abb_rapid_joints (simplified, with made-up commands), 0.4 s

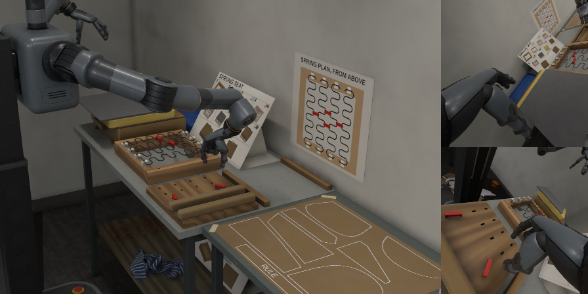R joints 46 68 -57 80 120 -78 -99, 516 -332 93, 0 1 -100, -33 94 1, 33, tips 17 12 123, 27 80 125, 6 44 75, -13 40 67. L joints -5 54 48 117 88 -95 -22, 431 489 374, 16 -7 -98, -86 49 -18, 96, tips 17 13 122, 29 -106 123, 6 -107 125, -18 -107 121. Torso joints 741. Base. Camera -581 -1996 960, 52 77 -38, 83 -56 1
T_ROB_R: MoveAbsJ [45.8,68.5,-57.2,80.0,119.8,-78.3,-98.7], v10, fine, tool0;
T_ROB_R: g_MoveTo 33.1;
T_ROB_R: Set_thumb [17.2,12.4,123.3];
T_ROB_R: Set_index [26.6,80.1,125.2];
T_ROB_R: Set_middle [5.6,43.8,74.8];
T_ROB_R: Set_ring [-13.1,40.3,66.6];
T_ROB_L: MoveAbsJ [-5.0,54.3,47.6,116.8,88.4,-95.2,-21.8], v10, fine, tool0;
T_ROB_L: g_MoveTo 96.0;
T_ROB_L: Set_thumb [16.9,12.7,122.0];
T_ROB_L: Set_index [29.1,-106.0,123.5];
T_ROB_L: Set_middle [5.6,-106.9,124.6];
T_ROB_L: Set_ring [-18.0,-107.0,121.0];
Set_torso [740.8];
Set_base [0.0,0.0,0.0];

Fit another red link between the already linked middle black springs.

T_ROB_R: MoveAbsJ [46.2,64.6,-59.9,69.4,119.3,-81.7,-109.2], v150, fine, tool0;
T_ROB_R: g_MoveTo 33.6;
T_ROB_R: Set_thumb [17.3,12.0,123.3];
T_ROB_R: Set_index [26.8,80.5,125.2];
T_ROB_R: Set_middle [5.6,43.8,75.0];
T_ROB_R: Set_ring [-13.2,40.3,66.7];
T_ROB_L: MoveAbsJ [-5.0,54.4,47.7,116.7,88.4,-95.3,-21.7], v10, fine, tool0;
T_ROB_L: Set_thumb [16.8,12.6,122.0];
Set_base [0.0,-0.1,0.0];
